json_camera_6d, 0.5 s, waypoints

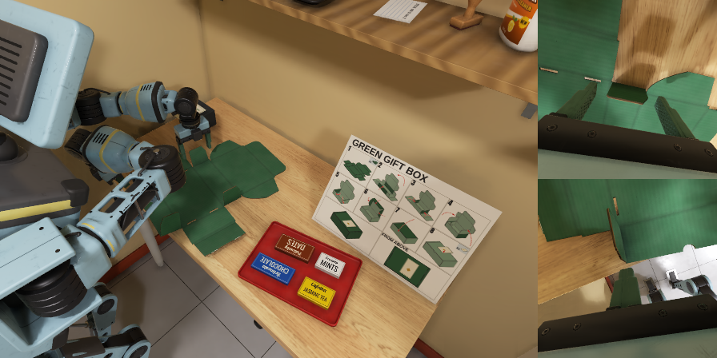R -479 14 1143, 24 53 81, 59 59 -56, 0. L -265 -106 1255, 0 69 73, 81 -42 40, 90. Base. Camera 902, 0 -69 -72
{"right": {"position": [-0.479, 0.014, 1.143], "rotation": [0.775, -0.609, 0.171, 0.585, 0.588, -0.558], "gripper": 0.000}, "left": {"position": [-0.265, -0.106, 1.255], "rotation": [-0.583, -0.591, 0.558, 0.813, -0.422, 0.401], "gripper": 0.090}, "base": [0.000, 0.000, 0.000]}

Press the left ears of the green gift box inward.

{"right": {"position": [-0.473, 0.022, 1.162], "rotation": [0.773, -0.614, 0.163, 0.585, 0.589, -0.558], "gripper": 0.000}, "left": {"position": [-0.273, -0.088, 1.264], "rotation": [-0.583, -0.591, 0.558, 0.813, -0.422, 0.402], "gripper": 0.090}, "base": [0.000, 0.000, 0.000]}
